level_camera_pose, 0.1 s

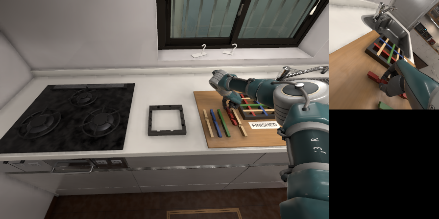R 349 564 537, 1 100 0, 100 -1 4, 1, tips 15 36 124, 16 59 125, 6 44 69, -10 40 61, -21 40 55. Base. Head -2 47. Camera 597, 0 74 68, 100 0 0
R587641384501600500600499504001t500500500i500500500m500500500r500500500l500500500 B500500500 E500500

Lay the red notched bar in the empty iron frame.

R586641384500600500600500503000t501507498i501494498m500500498r500500498l500499499 E501500
